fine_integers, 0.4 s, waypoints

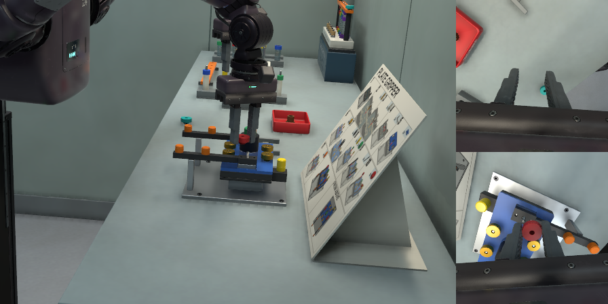R 522 -126 129, -1 -1 -100, -83 -56 1, 26. L 441 305 181, 0 0 -100, -74 -68 0, 36. Base. Camera 653 -1411 525, -12 94 -32, 99 14 6
52203,-12570,12944,27645,-14763,-32,2568,44110,30464,18132,-28738,12656,-4,3611,0,0,0

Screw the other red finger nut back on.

53321,-11890,11724,28819,-12431,98,29,44057,30430,18170,-28736,12661,-6,3611,3,-2,-3
